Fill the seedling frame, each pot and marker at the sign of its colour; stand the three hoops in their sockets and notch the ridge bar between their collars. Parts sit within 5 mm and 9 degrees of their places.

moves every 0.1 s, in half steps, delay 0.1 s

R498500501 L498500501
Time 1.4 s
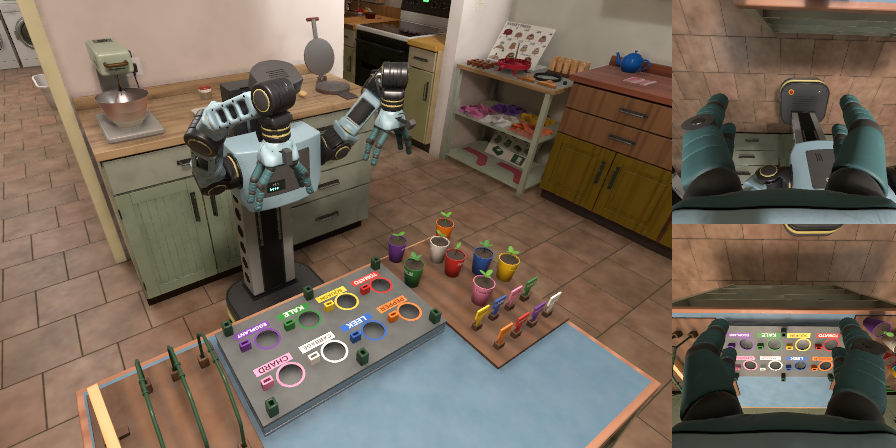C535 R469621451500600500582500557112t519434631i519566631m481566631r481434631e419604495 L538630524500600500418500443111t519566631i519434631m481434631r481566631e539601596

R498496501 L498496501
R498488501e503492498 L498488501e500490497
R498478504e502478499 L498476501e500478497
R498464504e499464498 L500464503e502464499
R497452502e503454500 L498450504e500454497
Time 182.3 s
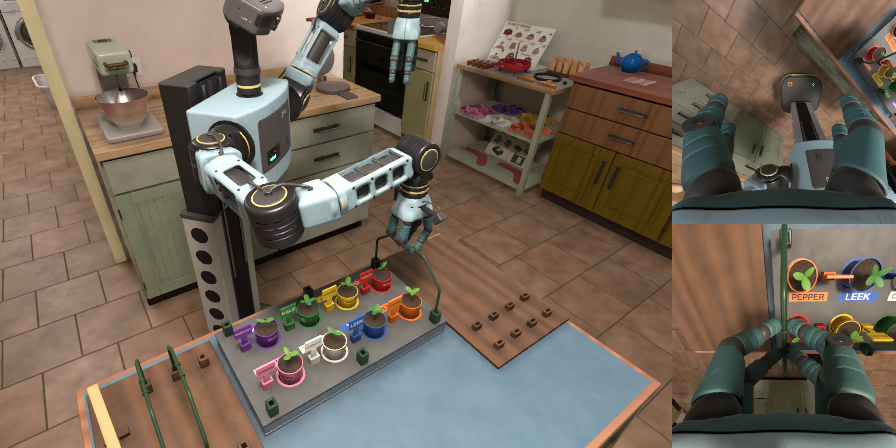C535 R542643433504600501416503445002t519491631i519509631m481509631r481492631e474601398 L545574532500600500473500404111t519566631i519434631m481434631r481566631e499546588

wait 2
R498500501t500505498i500493497m500492497r500507497
R498498501t500501499i500498499m500498499r500502499
Rt500498500i500502500m500502500r500498500
R498498501t500496500i500504500m500504500r500496500
R498496501t500493500i500506500m500506500r500494500
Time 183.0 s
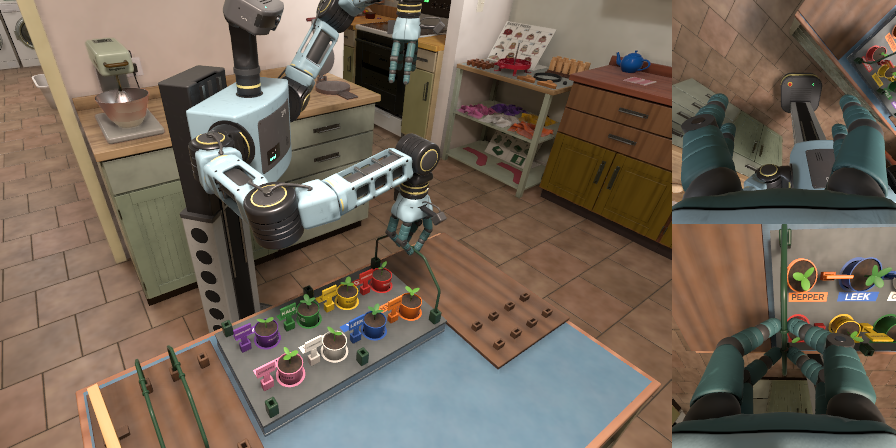C535 R542643433503600501416503445007t519489631i519512631m481511631r481489631e473601398 L545574532500600500473500404111t519566631i519434631m481434631r481566631e499546588

R498492501t500488500i500512500m500512500r500488500
R493474497t500491500i500509500m500509500r500490500
R483458490t500495500r500494500
R456450470i500502500
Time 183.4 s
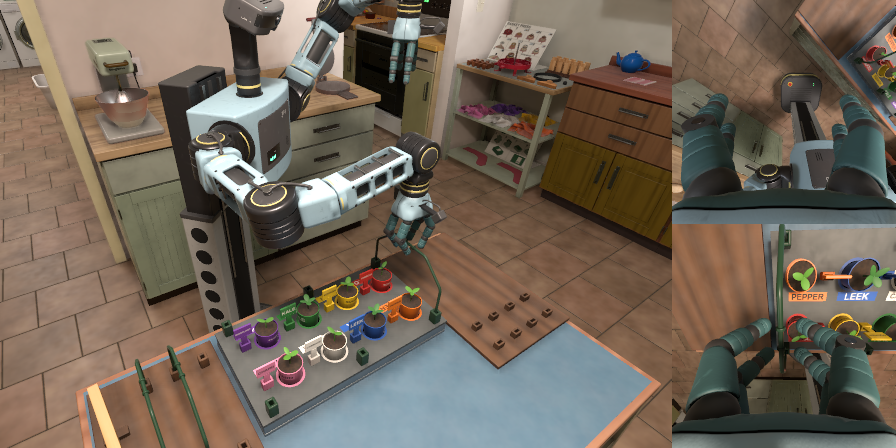C535 R542640433504600501416503445027t519478631i519521631m481521631r481479631e473600398 L545574532500600500473500404111t519566631i519434631m481434631r481566631e499546588

R427456449
R401470428
R386480417500500503500
R381490413
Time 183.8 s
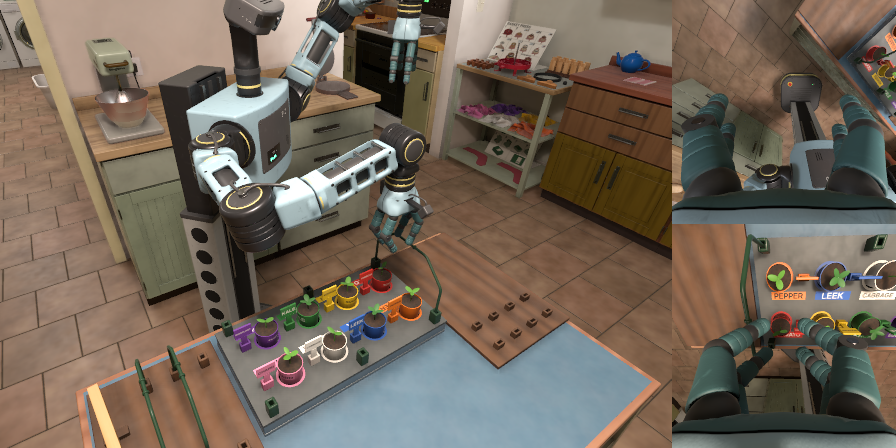C535 R529635424504600501416504445027t519478631i519522631m481522631r481479631e460599391 L545574532500600500473500404111t519566631i519434631m481434631r481566631e499546588

R378496413
R379502415
R378504413
R378504413
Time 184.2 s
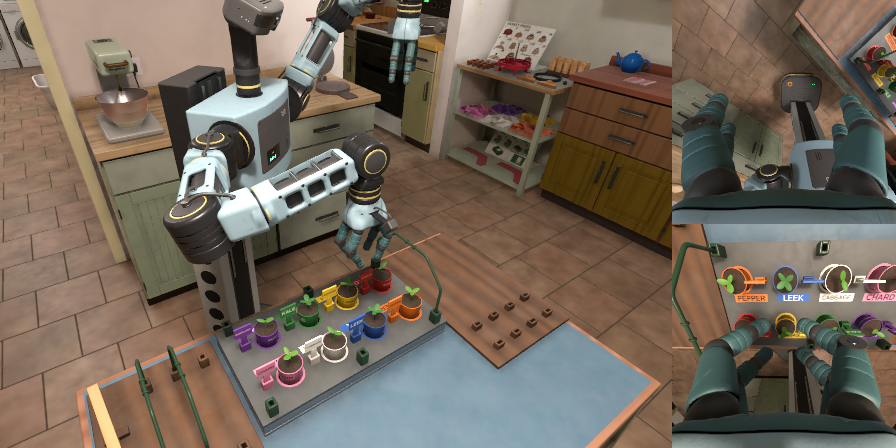C535 R513635412504600501416503445027t519478631i519522631m481522631r481479631e445600386 L545574532500600500473500404111t519566631i519434631m481434631r481566631e499546588

R378504413500500503500
R378506413
R379506415
R378504413498500504500
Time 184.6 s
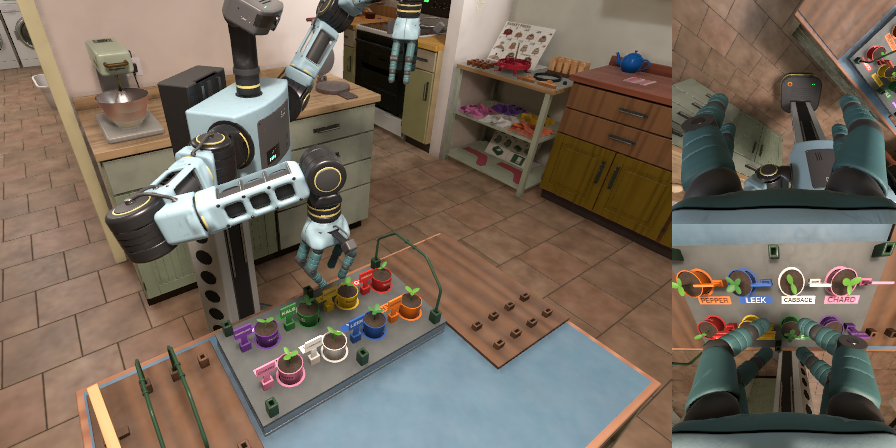C535 R495635398503600501416503445027t519478631i519522631m481522631r481479631e422600386 L545574532500600500473500404111t519566631i519434631m481434631r481566631e499546588

R379504415e388502539
R379504415
R379506415500500503500
R379506415
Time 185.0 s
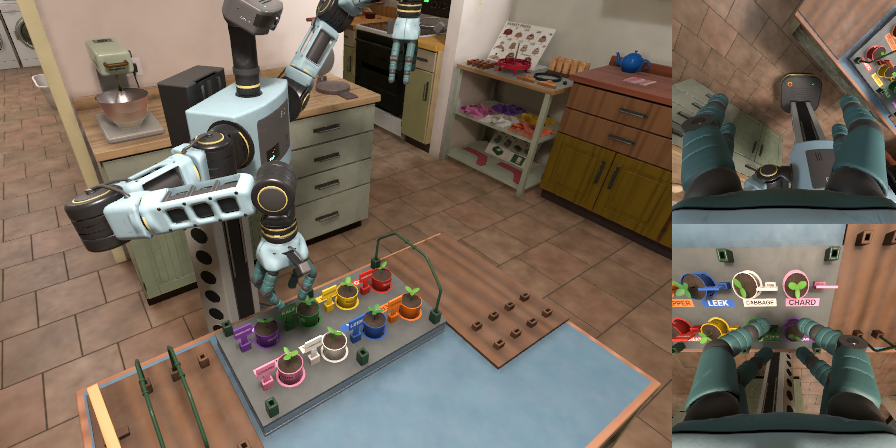C535 R476636384502600500416502445027t519478631i519522631m481522631r481479631e403599392 L545574532500600500473500404111t519566631i519434631m481434631r481566631e499546588

R379508415
R379508415500500503500e430488553
R379510415e440486551
R380512416
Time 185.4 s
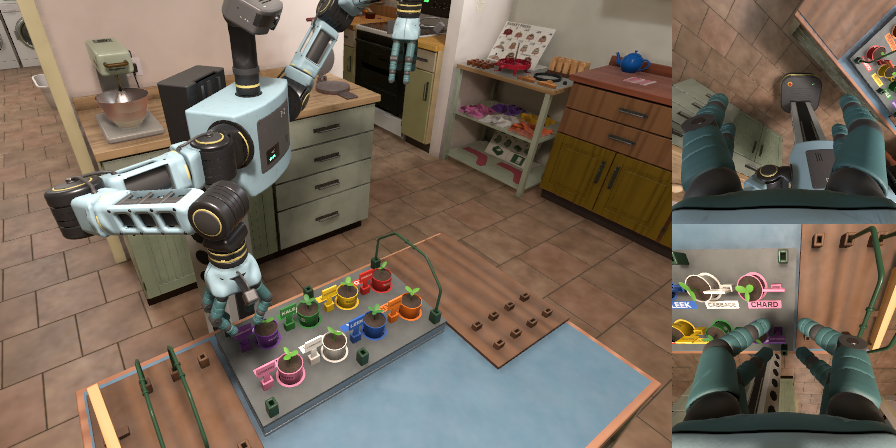C535 R455638369502600501416502445027t519478631i519522631m481522631r481479631e388599402 L545574531500600500473500404111t519566631i519434631m481434631r481566631e500545588

R384516418
R398522428498500504500
R417528444
R447524464
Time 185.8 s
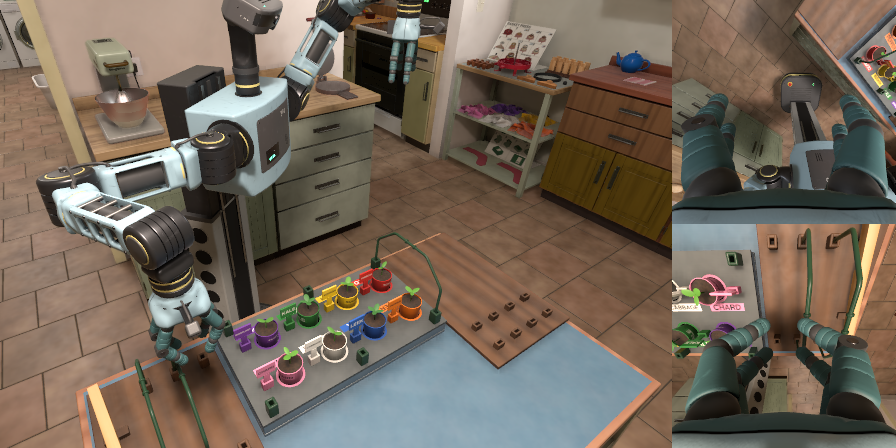C535 R440641358501600501416501445027t519478631i519522631m481522631r481479631e383598407 L545574531500600500473500404111t519566631i519434631m481434631r481566631e500545588

R471514484
hold
hold
hold
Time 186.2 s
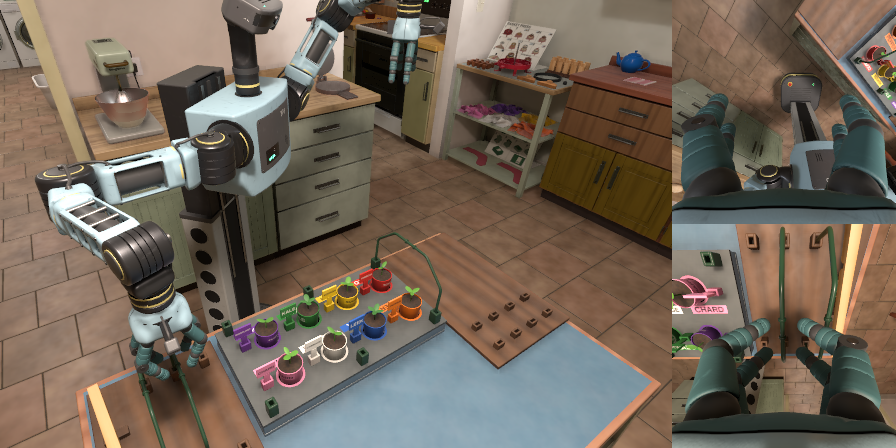C535 R435643355500600500416500445027t519478631i519522631m481522631r481479631e382597408 L545574532500600500473500404111t519566631i519434631m481434631r481566631e500545588

hold
R500512503t500505500i500494500m500494500r500505500
R500526503e498510501
R501536504t500505500r500505500
R500534503499500498500t500506500i500494500m500494500r500505500
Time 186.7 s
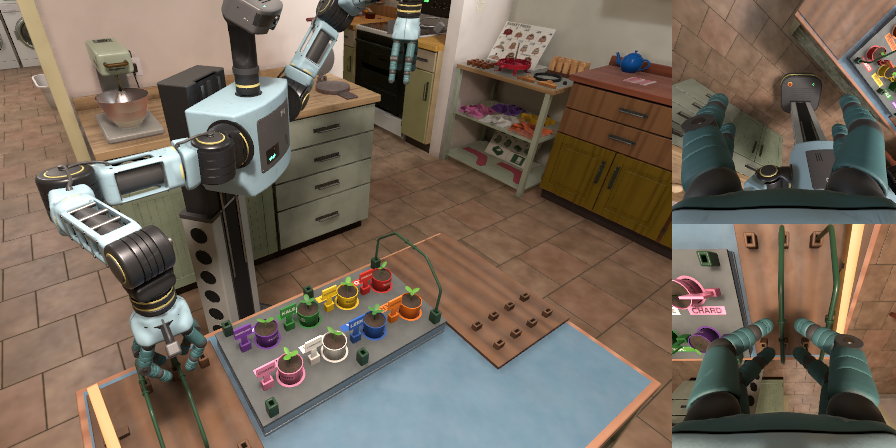C535 R435646354500600500416500445019t519482631i519517631m481517631r481483631e382597408 L545574531500600500473500404111t519566631i519434631m481434631r481566631e500545588

R500524503t500505500i500494500m500494500r500505500
R500514503t500506500i500494500m500494500r500505500
Rt500506500i500494500m500494500r500505500
Rt500506500i500494500m500494500r500505500
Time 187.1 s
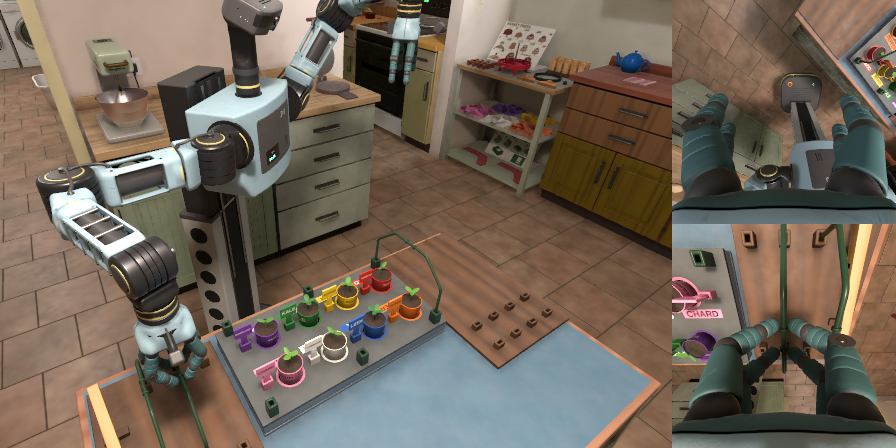C535 R436650355500600500416500445006t519489632i519511632m481511631r481489631e381599409 L545574532500600500473500404111t519566631i519434631m481434631r481566631e500546587

Rt500500499i500500499m500499500r500505500
Rt500504498i500495497m500495497r500504498
Rt500508496i500488494m500489494r500509495
Rt500510496i500484493m500484492r500513493
Rt500508497i500488495m500488495r500510495
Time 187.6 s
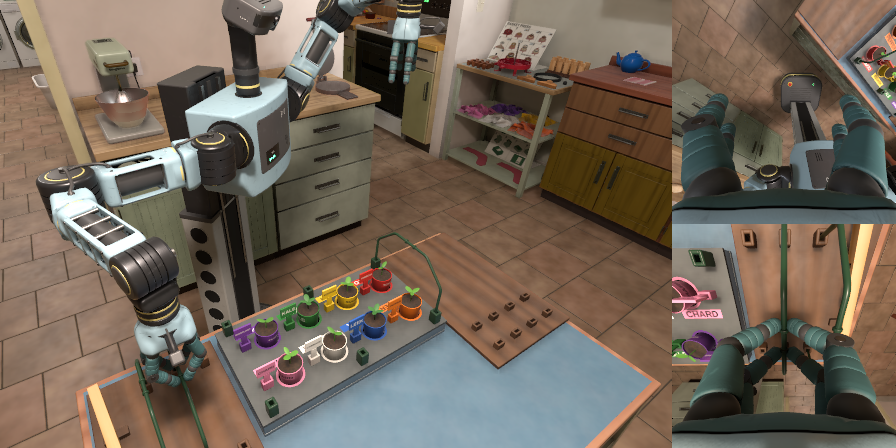C535 R436650355500600500416500445003t519491631i519510631m481509631r481490631e381599408 L545574531500600500473500404111t519566631i519434631m481434631r481566631e500546587

hold
R498496504
R498494504
hold
R500496503
hold
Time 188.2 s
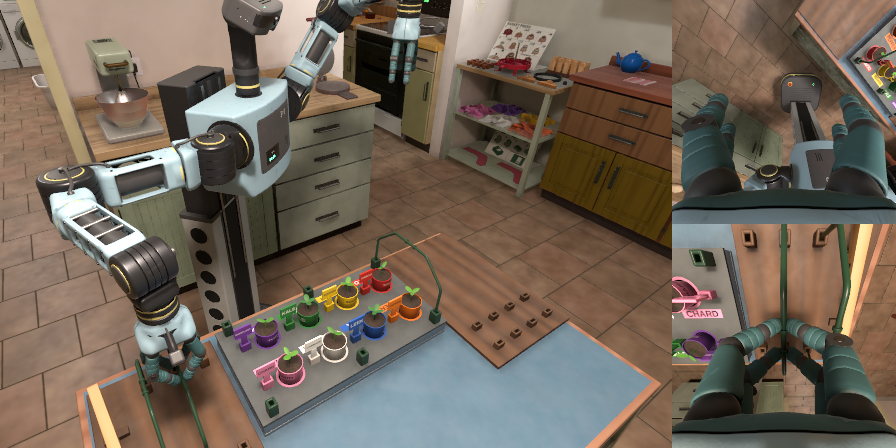C535 R436650355500600500417500445002t519491631i519509631m481509631r481491630e381599409 L545574531500600500473500404111t519566631i519434631m481434631r481566631e500546587

hold
R500472503
R502444506
R524418522
R548410542e515474487
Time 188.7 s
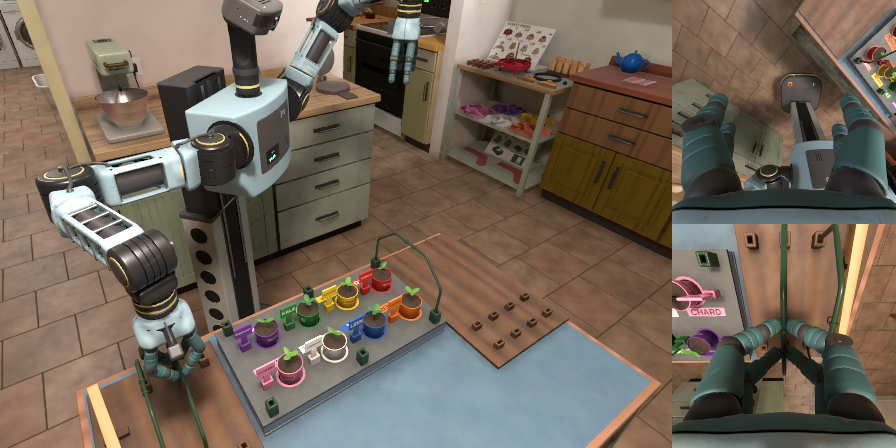C535 R436645355500600500416500445002t519491631i519509631m481509631r481491630e381598409 L545574531500600500473500404111t519566631i519434631m481434631r481566631e500546587

R576422564t499509496i500487494m500487494r500512494e524474478
R595440580i500485494m500486494r500514494e528460477
R609460589t499510495i500484493m500484492r500515493
R612474594502500499500
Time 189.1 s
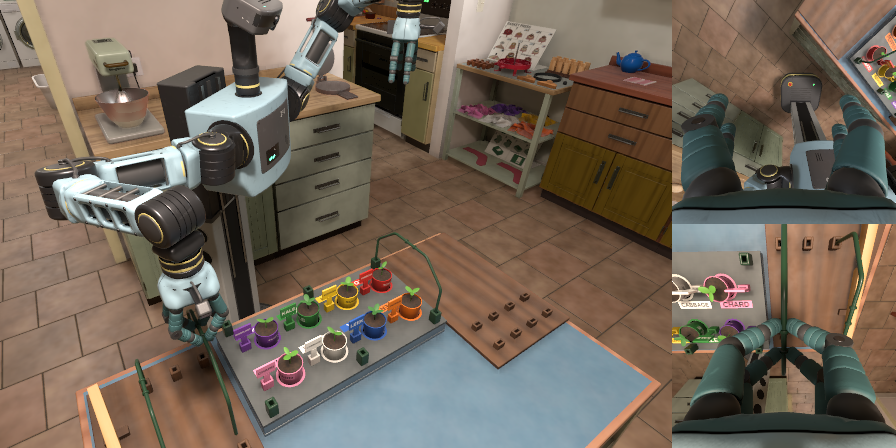C535 R447633364500600499416500445001t519491631i519509631m481508631r481491630e384594406 L545574532500600500473500404111t519566631i519434631m481434631r481566631e500546588

R613482596i500484492
R613488596
R615490597502500496500
R615494597
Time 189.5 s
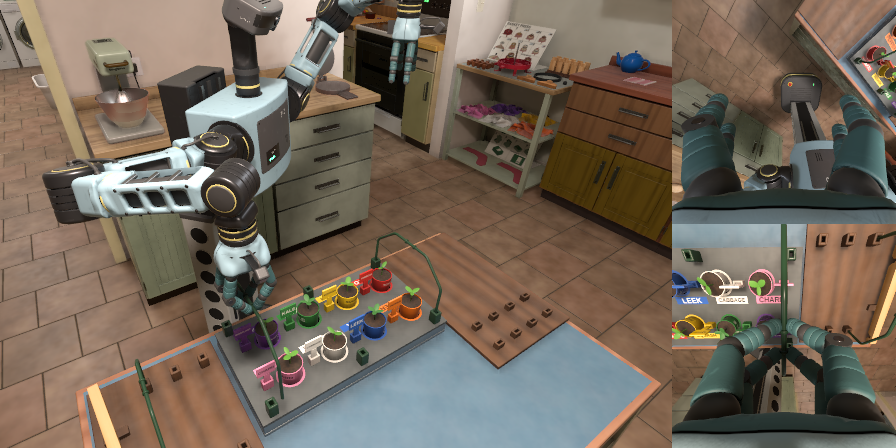C535 R465631378500600499416500445001t519492630i519509631m481508631r481491630e392592399 L545574531500600500473500404111t519566631i519434631m481434631r481566631e500546587

R616496599
R616498599
R615502597
R610506591
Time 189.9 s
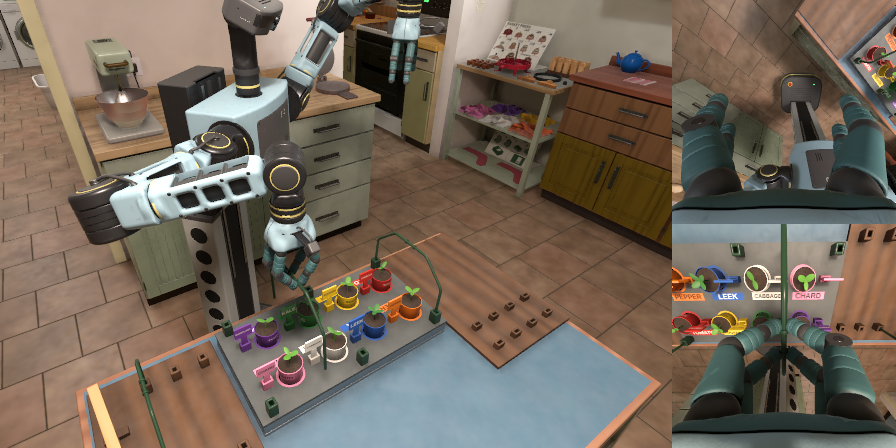C535 R484630393501600500417501445001t519492630i519509631m481508631r481491630e407595390 L545574532500600500473500404111t519566631i519434631m481434631r481566631e499546587

R593514578
R572520562e588526486
R542516541
R519510523
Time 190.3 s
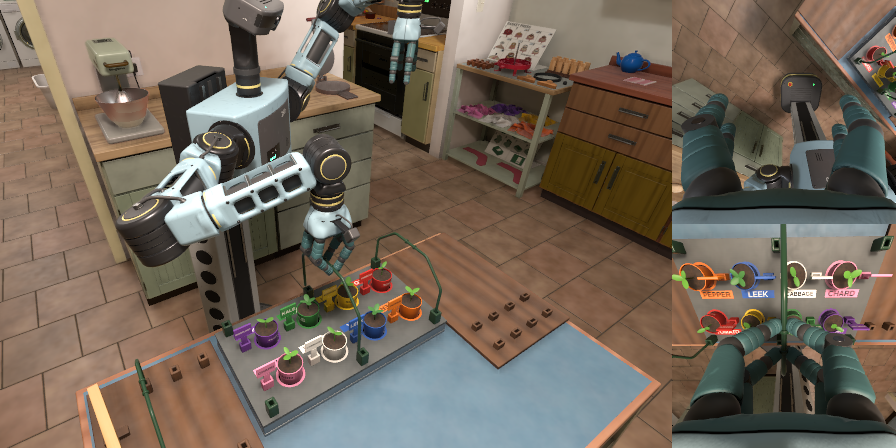C535 R498632404501600500416501445001t519492630i519509631m481508631r481491630e426601385 L545574531500600500473500404111t519566631i519434631m481434631r481566631e499546588

hold
hold
hold
R498498501502500499500
hold
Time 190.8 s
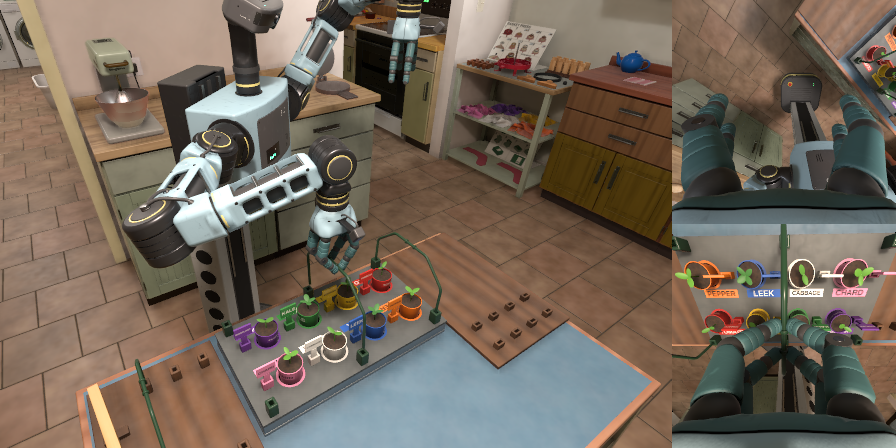C535 R500633406502600500416501445001t519492630i519509631m481508631r481491630e429601385 L545574532500600500473500404111t519566631i519434631m481434631r481566631e499545588

hold
hold
R500502500497498502500
R500506500495496506500
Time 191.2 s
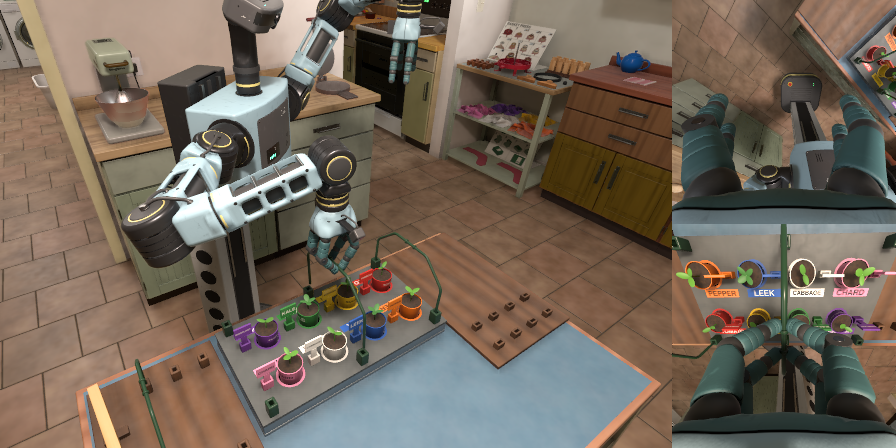C535 R500633406502600501416502445001t519492630i519509631m481508631r481491630e429601385 L545574532500600500473500404111t519566631i519434631m481434631r481566631e499545588

R500510500495496506500
R501512502
R498514501
R498514501
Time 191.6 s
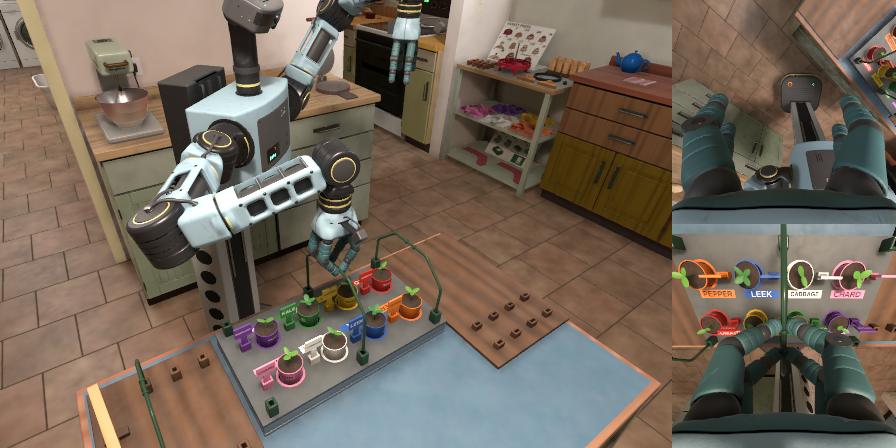C535 R500635405499600499417498444001t519492630i519509631m481508631r481491630e431602385 L545574532500600500473500404111t519566631i519434631m481434631r481566631e499545588

R497514502
R497514502
R497514502
R498514501
